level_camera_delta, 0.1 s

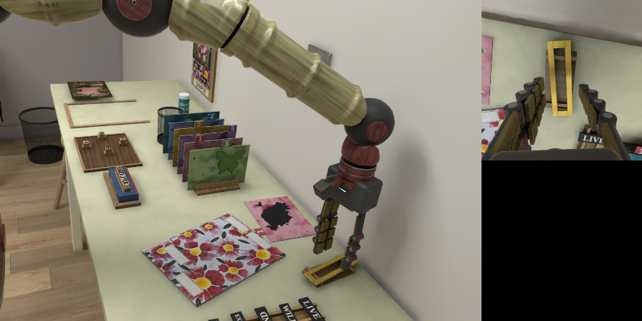R 248 536 680, 0 100 0, 61 0 -80, 49. Camera 596, 5 46 89, 99 -11 0

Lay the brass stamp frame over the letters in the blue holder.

R501506501500500500500
